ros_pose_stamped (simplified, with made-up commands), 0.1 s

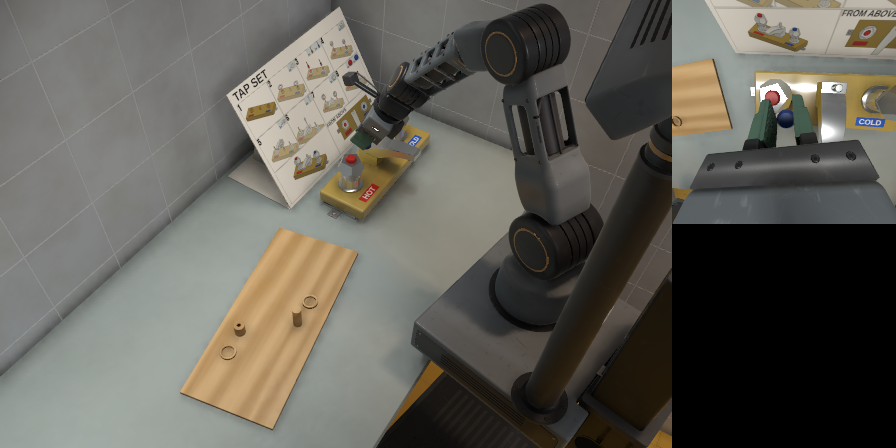R 544 -64 1014, 47 19 -86, 38 -92 0, 22. Base. Camera -149 724 1938, 46 -47 -76, -71 -70 0
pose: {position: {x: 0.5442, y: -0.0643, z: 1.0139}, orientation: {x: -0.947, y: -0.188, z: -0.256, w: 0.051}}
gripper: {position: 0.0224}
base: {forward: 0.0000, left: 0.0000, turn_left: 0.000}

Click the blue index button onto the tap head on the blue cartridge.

pose: {position: {x: 0.5646, y: -0.1272, z: 1.0204}, orientation: {x: -0.959, y: -0.118, z: -0.257, w: 0.030}}
gripper: {position: 0.0002}
